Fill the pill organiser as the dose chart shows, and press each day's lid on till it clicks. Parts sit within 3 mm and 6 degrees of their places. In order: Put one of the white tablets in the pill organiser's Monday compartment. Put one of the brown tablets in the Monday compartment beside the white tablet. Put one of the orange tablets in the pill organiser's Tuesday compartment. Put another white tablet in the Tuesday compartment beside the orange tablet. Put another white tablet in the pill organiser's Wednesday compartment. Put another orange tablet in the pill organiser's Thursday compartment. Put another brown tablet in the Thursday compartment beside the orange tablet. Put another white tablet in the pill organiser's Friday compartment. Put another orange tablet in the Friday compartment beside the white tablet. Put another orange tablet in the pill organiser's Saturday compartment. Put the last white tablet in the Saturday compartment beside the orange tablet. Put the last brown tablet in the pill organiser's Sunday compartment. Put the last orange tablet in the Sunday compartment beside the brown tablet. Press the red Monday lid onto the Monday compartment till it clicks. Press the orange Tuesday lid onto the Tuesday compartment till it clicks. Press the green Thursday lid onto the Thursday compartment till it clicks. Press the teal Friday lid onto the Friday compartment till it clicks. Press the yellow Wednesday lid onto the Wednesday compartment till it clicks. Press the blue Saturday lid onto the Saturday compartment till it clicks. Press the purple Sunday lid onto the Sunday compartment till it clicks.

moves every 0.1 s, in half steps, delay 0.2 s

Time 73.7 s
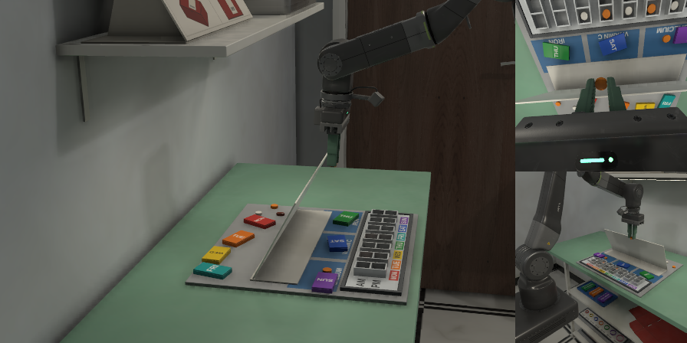C517 R541619633496600501476500403017e615516596

R576588499497500486500
R570584498497500488500
R562578499497500490500
R548564500499500492500
R532546499499500494500
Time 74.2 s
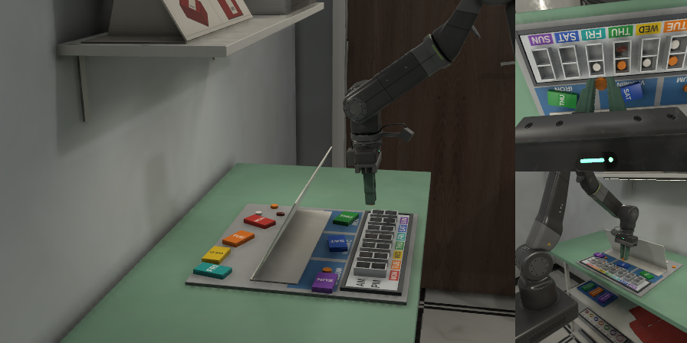C517 R562643633508600498476500403017e612518599

R518524498
R508510499500500498500
R504502500
hold
hold
